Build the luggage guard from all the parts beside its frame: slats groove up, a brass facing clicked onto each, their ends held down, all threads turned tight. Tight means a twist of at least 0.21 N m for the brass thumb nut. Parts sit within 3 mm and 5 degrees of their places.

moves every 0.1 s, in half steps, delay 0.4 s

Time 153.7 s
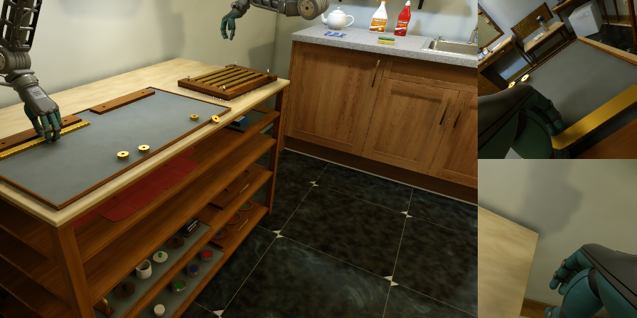C530 R489575697500600500433500574026t515527624i524567625m506567625r490540566e574526621 L364608470500600500414500551027t514474624i524432625m506432625r490460566e384482497

Li500505500m500505500
Li500506500m500505500
Lm500505500
Li500506500m500505500
Lt501497500i500502499m500501499
Lt502491498i499503498m500502498r500500499
Lt502485497i499505498m500504498r500500497
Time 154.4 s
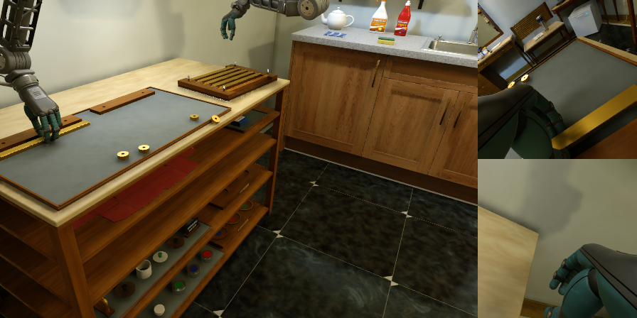C530 R489575697500600500433500574026t515527624i524567625m506567625r490540566e574526621 L364608469500600500414500551021t514474624i524438626m506438625r490460566e384482497

Lt502485497i498507498m500506498
L502500500t502486497i498508498m499507498r500500497
L502490500t502486496i498509497m499508497r500500497
L504470501
L505438503r500500497
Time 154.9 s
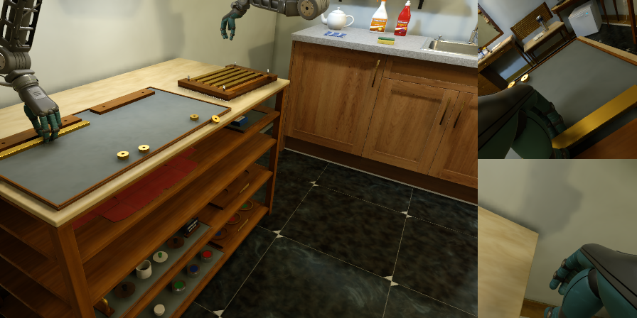C530 R489575697500600500433500574026t515527624i524567625m506567625r490540566e574526621 L364608470500600500414500551018t514473624i524440625m507440625r490460564e384482497

L512416512
L536428535t502485496r500499497
L564456561
L583482576
L583494580500502500500i499508498r500499499
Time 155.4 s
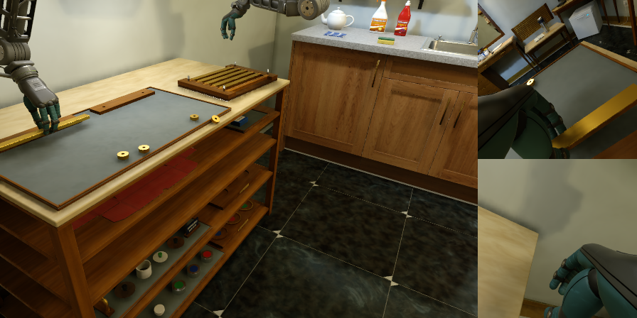C530 R489575697500600500433500574026t515527624i524567625m506567625r490540566e574526621 L365599470500600500414500552017t514473624i523441625m506441625r490460560e383475495

L583498578
L583500580
L585500578502500498500t501485496i499508497r500499499
L583500580
L583500580
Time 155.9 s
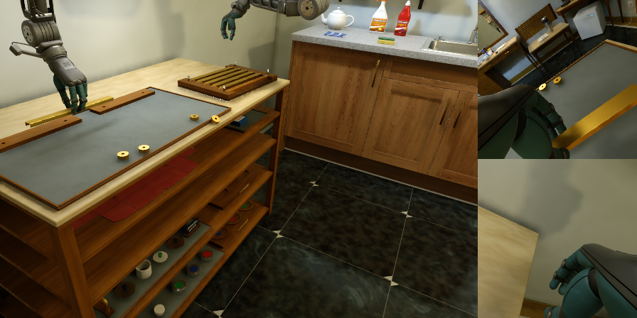C530 R489575697500600500433500574026t515527624i524567625m506567625r490540566e574526621 L382591487499600499415500553017t514473624i523441626m506441625r490458557e381457494

L583500580502502500500
L583500578
L585500578
L583500580
L583500580
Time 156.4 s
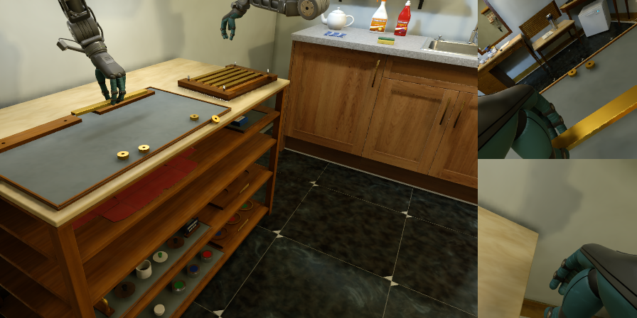C530 R489575697500600500433500574026t515527624i524567625m506567625r490540566e574526621 L404591507500600500415500553017t514473624i524441626m506441625r490457556e381459494

L583500580502502498500e508570515
L585498580e510576523
L583498580
L585500578500500500500
L585500578500502500500
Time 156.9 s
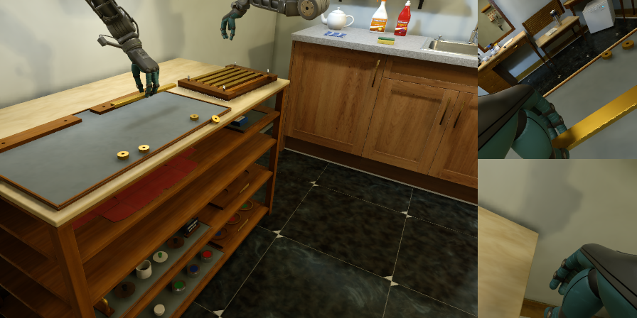C530 R489575697500600500433500574026t515527624i524567625m506567625r490540566e574526621 L426591528500600500416500554017t514473624i524441626m506441625r490457556e383472495

L585500580
L583498580
L583498578
L583498578
L585500580502502500500
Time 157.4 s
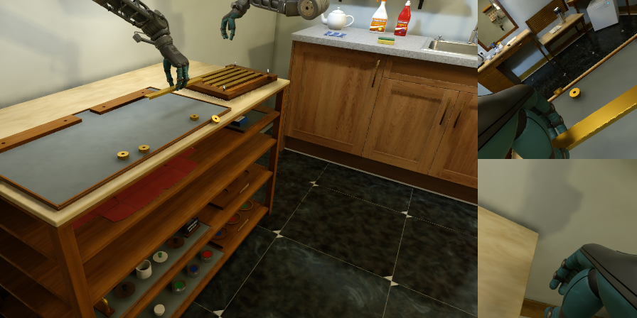C530 R489575697500600500433500574026t515527624i524567625m506567625r490540566e574526621 L447591548501600500417500555017t514473624i524441626m506441625r490457556e387493501

L585500580
L583498578
L583498578
L583500578500502500500
L585498580
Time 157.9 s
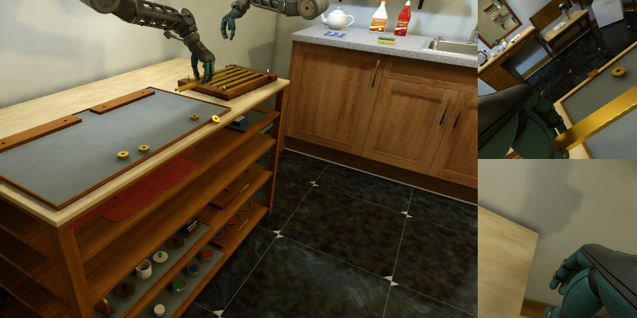C530 R489575697500600500433500574026t515527624i524567625m506567625r490540566e574526621 L469591569501600501417500556017t514473624i524441626m506441625r490457556e399516515

L583498580
L583498578502500500500
L583500578502502500500
L581506576
L572514570
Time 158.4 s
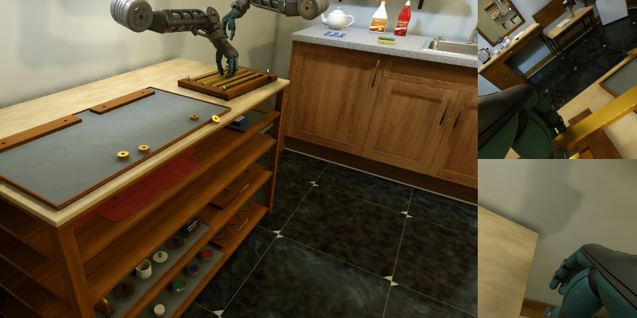C530 R489575697500600500433500574026t515527624i524567625m506567625r490540566e574526621 L491591590501600501418500557017t514473624i524441626m506441625r490457556e416531535

L547528543
L521536517
L502528502
hold
hold
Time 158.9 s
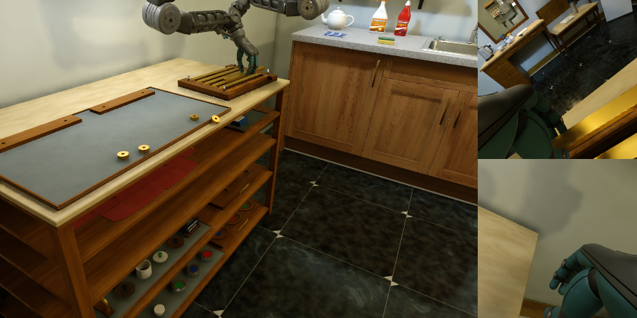C530 R489575697500600500433500574026t515527624i524567625m506567625r490540566e574526621 L511593609501600501418500557017t514473624i524441626m506441625r490457556e435536557

hold
L502508500
L504518499498500498500
L504522499
L502518502
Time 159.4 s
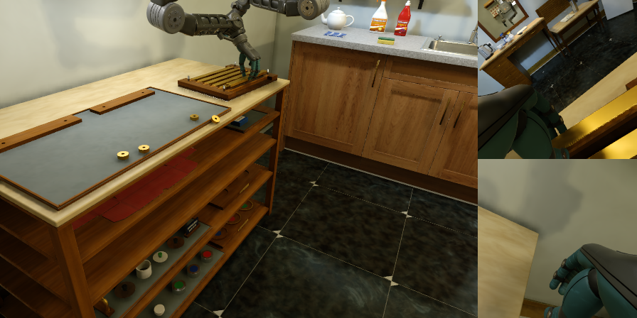C530 R489575697500600500433500574026t515527624i524567625m506567625r490540566e574526621 L512598610501600501418500557017t513473624i524441626m506441625r490457556e438536559

L500514500
L500510500
L500506498
L500502500
hold
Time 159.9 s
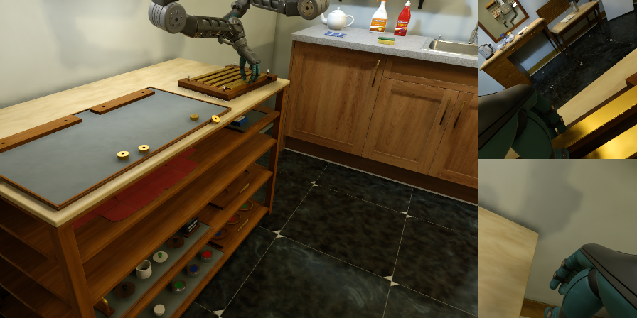C530 R489575697500600500433500574026t515527624i524567625m506567625r490540566e574526621 L513602610502600500418501557017t513473624i524441626m506441625r490457556e439536560

hold
L500500500t502489498i499506498m500505498
Lt501496499i500502499m500502499
Lt500501500i500499500m500499500
Lt500503500i500497500m500497500
Lt500503500i500496500m500496500
hold
Li500497500m500497500
hold
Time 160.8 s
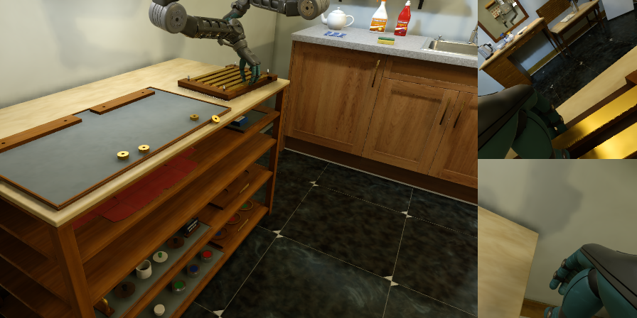C530 R489575697500600500433500574026t515527624i524567625m506567625r490540566e574526621 L513604610502600500418501557020t513475624i524440626m506440626r490457556e439536560

L498498500
L498486500t500502500
L502474500
L518476501500502502500t500501500i500498500m500498500r500501502
L535488503500504502500t501496500r500501505
L533504503500504502500r500503506
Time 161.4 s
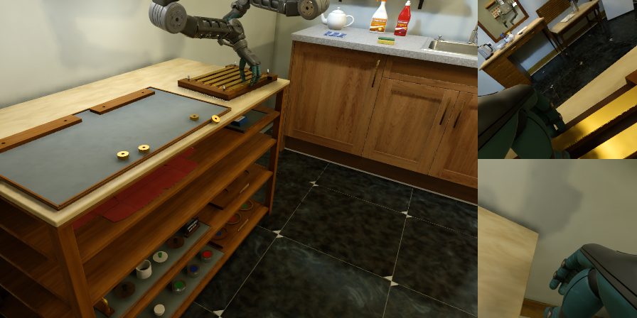C530 R489575697500600500433500574026t515527624i524567625m506567625r490540566e574526621 L513603610502600500418501557026t513477624i524436626m506435626r490457556e439536560

L516518501r500502506e507496519
L502524500r500501505e495496519
L498522500e492496515
L497522496t499500501e497500507
L497522494
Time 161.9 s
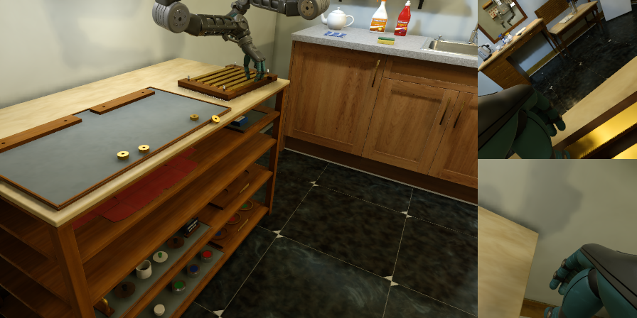C530 R489575697500600500433500574026t515527624i524567625m506567625r490540566e574526621 L518600610500600500419500559026t514475624i524434626m506433626r490459560e442535562

hold
hold
L495500495t497507501i500493500m500493500
L493480491t497522501i500481500m500481500
L475452480t498527500i500482500m500482500r500500501
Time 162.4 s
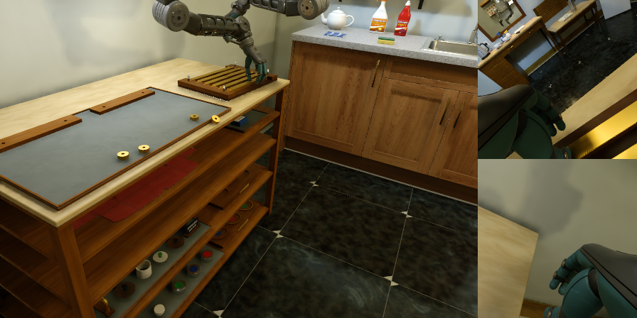C530 R489575697500600500433500574026t515527624i524567625m506567625r490540566e574526621 L519601611500600501419499559024t517473624i524434626m506433626r490460565e441535565

L454438465498500498500t500514499
L429458444t501502499
L417484432498498500500
L410500427t501498500
L410502427
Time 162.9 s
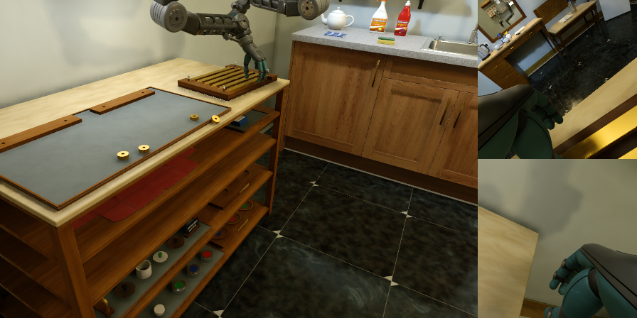C530 R489575697500600500433500574026t515527624i524567625m506567625r490540566e574526621 L517597609500600501419500559059t514491625i524418626m506417626r490460566e438535563

L410504427
L410504427500498500500
L410502427
L410502429
L410502429
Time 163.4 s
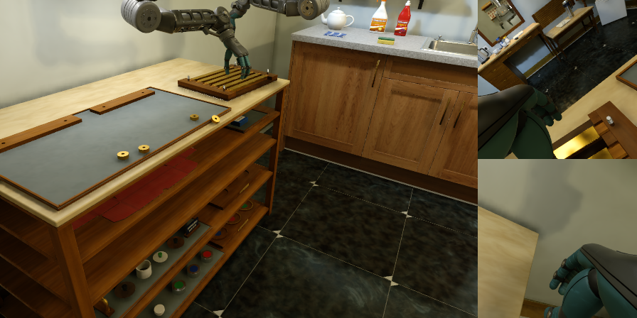C530 R489575697500600500433500574026t515527624i524567625m506567625r490540566e574526621 L496592592500600500419500558064t515493624i524414626m506414626r490460566e418533546

L410504429500498500500
L412504429
L412504429
L410502429498498500500
L410502429
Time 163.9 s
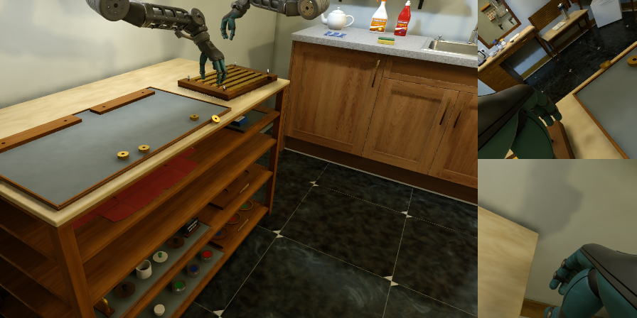C530 R489575697500600500433500574026t515527624i524567625m506567625r490540566e574526621 L472592574500600501418500557064t515493624i524414626m506414626r490460566e399521525

L410502429
L412502429
L410502427500498500500
L410502427
L410502429
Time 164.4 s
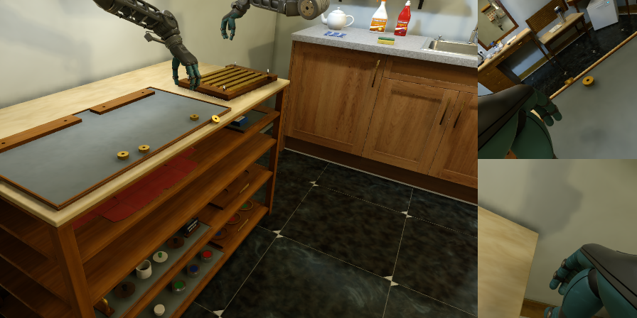C530 R489575697500600500433500574026t515527624i524567625m506567625r490540566e574526621 L449593555500600500417500556064t515493624i524414626m506414626r490460566e387501509

L412502429500498500500
L412502429
L410502427
L410504429
L410504429500498500500
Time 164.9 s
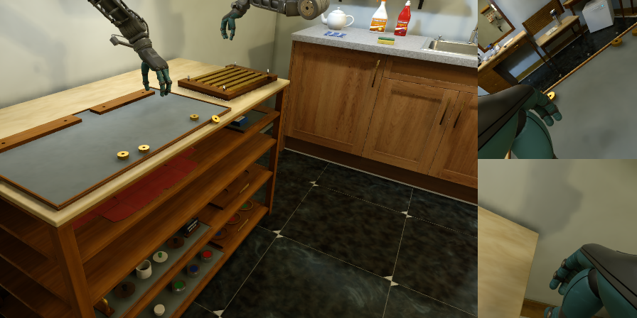C530 R489575697500600500433500574026t515527624i524567625m506567625r490540566e574526621 L426593536500600500417500555064t515493624i524414626m506414626r490460566e382480499

L412502429
L410500427
L410502429
L410502429500498500500
L412502429
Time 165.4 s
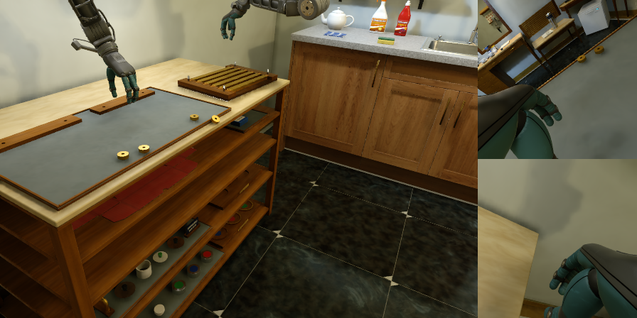C530 R489575697500600500433500574026t515527624i524567625m506567625r490540566e574526621 L403594518500600500416500554064t515493624i524414626m506414626r490460566e381467495

L412502427
L412502429
L412502429498498502500
L412506431
L421514437
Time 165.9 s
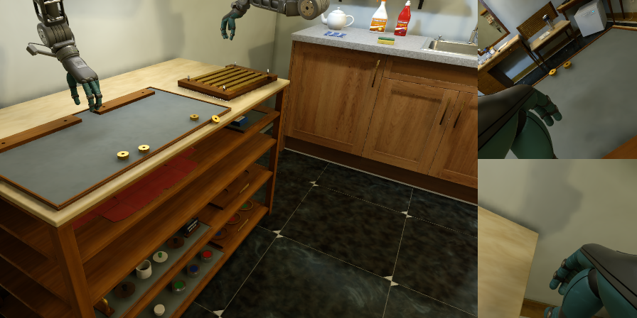C530 R489575697500600500433500574026t515527624i524567625m506567625r490540566e574526621 L380594499501600501415500553064t515493624i524414626m506414626r490460566e381463495

L447526458500500500500
L472536478
L491528493
hold
hold
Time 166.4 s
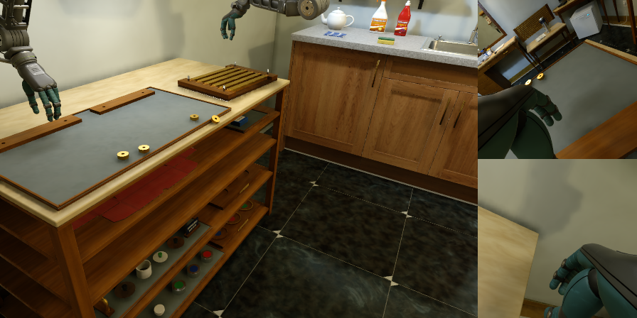C530 R489575697500600500433500574026t515527624i524567625m506567625r490540566e574526621 L357596481500600500414500552064t515493624i524414626m506414626r490460566e381471496

hold
L500512498
L499522496498500500500
L500528498
L500524498
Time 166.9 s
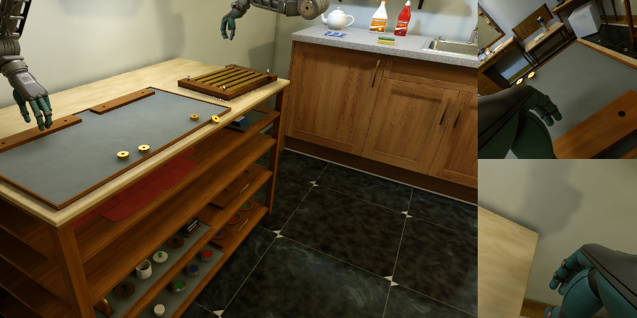C530 R489575697500600500433500574026t515527624i524567625m506567625r490540566e574526621 L354601478500600501414500552064t515493624i524414626m506414626r490460566e382478499

L505518495
L509508493
L507506495
L502506498
L500506502
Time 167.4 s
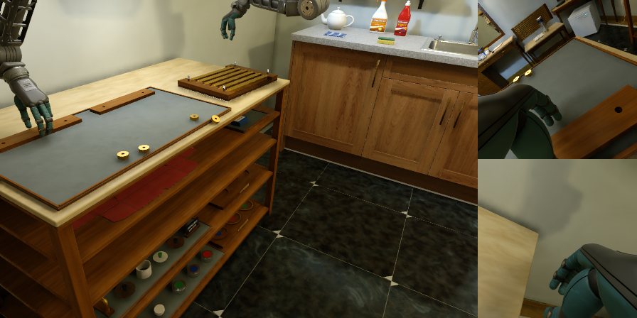C530 R489575697500600500433500574026t515527624i524567625m506567625r490540566e574526621 L354606478500600500414500552064t515493624i524414626m506414626r490460566e383484501

Lt500499501
hold
Lt500499500
Lt500497500i500504500m500505500
hold
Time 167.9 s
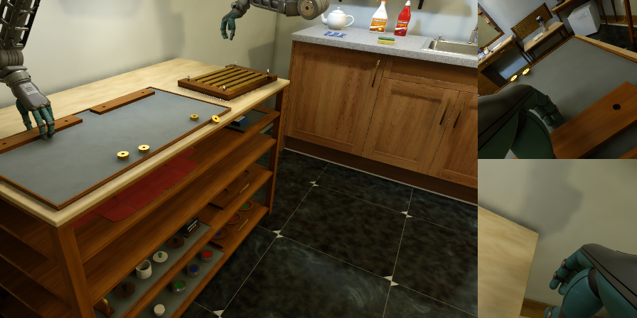C530 R489575697500600500433500574026t515527624i524567625m506567625r490540566e574526621 L355608477500600500414500552065t515494624i524414626m506414626r490460566e383486501

Lt500496500i500505500m500505500
Li500505500m500505500
Lt500502500i500505500m500505500
Li500505500m500506500
Li500506500m500506500
Li500506500m500506500
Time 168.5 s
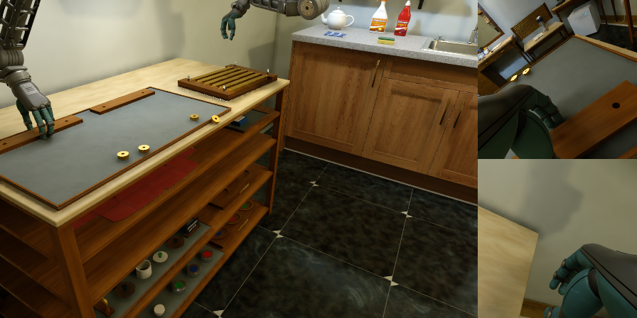C530 R489575697500600500433500574026t515527624i524567625m506567625r490540566e574526621 L355608477500600500414500552058t515491625i524418626m506418626r490460566e383486501

Li500506500m500506500
Li499506500m500503500
Lt501492500i499503499m500503499r500500499
Lt501482498i499505498m500506497r500500497
L500498500t501475497i499508497m500509496
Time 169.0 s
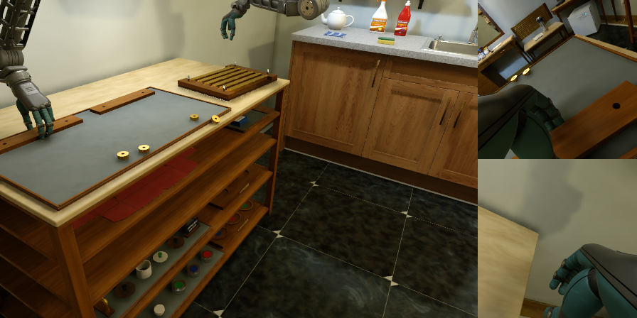C530 R489575697500600500433500574026t515527624i524567625m506567625r490540566e574526621 L355608477500600500414500552051t515493625i524427626m506427626r490460566e383486501

L500486500i499510498r500500497
L500468500t501477497i499514497m499513496r500500497
L503438504500502500500r500500497
L512418512500506500500r500500497
L534428535500516500500
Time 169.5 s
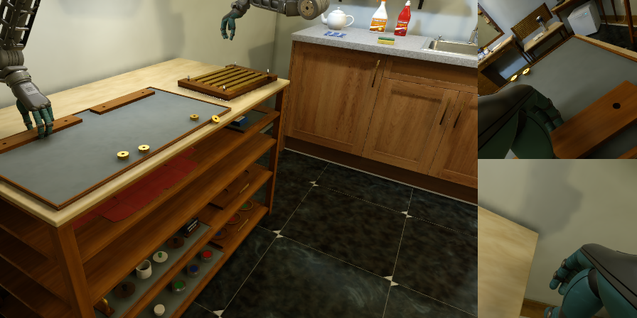C530 R489575697500600500433500574026t515527624i524567625m506567625r490540566e574526621 L355608477500600500414500552047t515491624i524429625m507429625r490460564e383486501

L560454561500524500500i498512498m500511497r500499497
L579482579502530498500
L582494582502534498500
L580498583502534498500t501475497i499512497r500499499
L580500585502534500500
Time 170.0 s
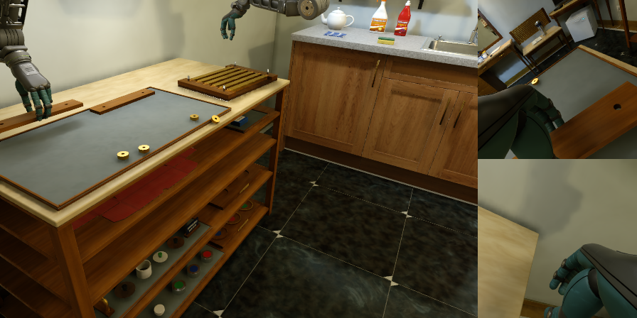C530 R489575697500600500433500574026t515527624i524567625m506567625r490540566e574526621 L358593480499600499417500556046t515491624i524430625m506430625r490460559e381467495

L582502584500534500500
L582502582500534500500t502476497m499512496r500499499
L582500582500534500500
L582500582500534498500
L582500582500534498500
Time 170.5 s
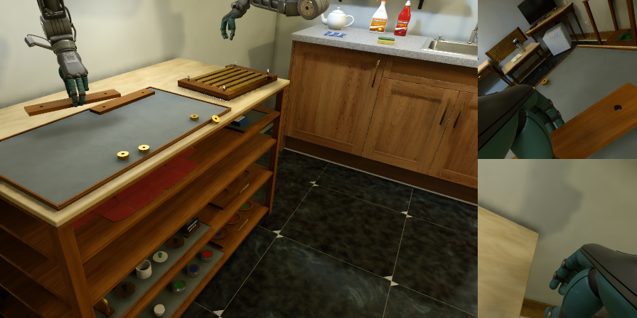C530 R489575697500600500433500574026t515527624i524567625m506567625r490540566e574526621 L378590501500600500437500578046t514491624i524430626m507430626r490458557e381460494

L580500583502534500500e501568522
L580500583502534500500
L580500585500534500500
L584500582500534500500
L582500582500534500500
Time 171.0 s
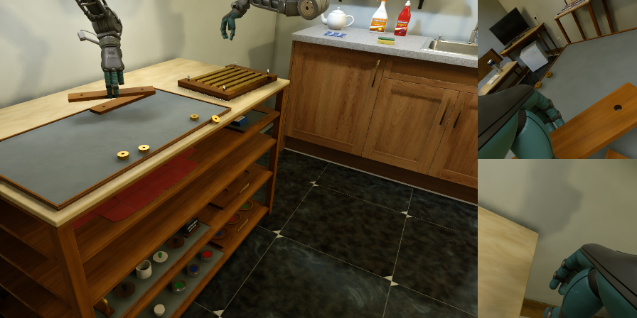C530 R489575697500600500433500574026t515527624i524567625m506567625r490540566e574526621 L399590522500600499464501593046t514491624i524430626m506430626r490457556e381472496

L580500583500534500500
L582500582500534498500
L582500582500534498500e529588584
L582500582500534500500e519576610
L580500583502534500500e514562631
